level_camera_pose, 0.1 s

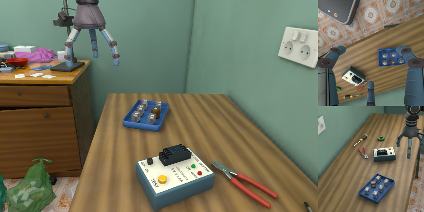R -190 148 632, 2 100 2, 74 -3 67, 131, tips 0 -73 147, 64 37 147, -64 37 147. Camera 405, 2 42 91, 100 -4 0
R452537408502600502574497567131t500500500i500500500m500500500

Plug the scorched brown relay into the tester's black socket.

R465536415516598510575481564116t500507499i491495499m509495499
